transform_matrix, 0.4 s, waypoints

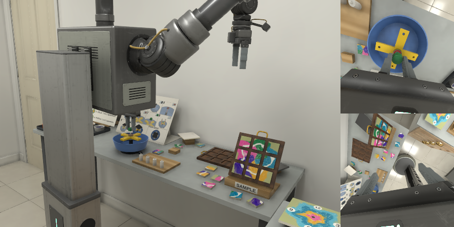R 402 -331 1338, 0 0 -100, -72 -70 0, 110. L 427 342 935, 0 0 -100, -19 98 0, 27. Base. Camera -545 -888 1415, 70 67 -24, 69 -72 2
right matrix: 0.699 -0.716 -0.003 0.402 -0.716 -0.699 0.002 -0.331 -0.003 0.001 -1.000 1.338; gripper: 0.110
left matrix: -0.982 -0.188 0.001 0.427 -0.188 0.982 0.000 0.342 -0.001 0.000 -1.000 0.935; gripper: 0.027
base: 0.000 0.000 0.000

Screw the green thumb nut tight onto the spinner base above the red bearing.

right matrix: 0.701 -0.714 0.006 0.402 -0.714 -0.701 0.002 -0.330 0.003 -0.006 -1.000 1.337
left matrix: -0.982 -0.186 0.001 0.428 -0.186 0.982 -0.001 0.342 -0.001 -0.001 -1.000 0.920; gripper: 0.014
base: 0.000 0.000 -0.001
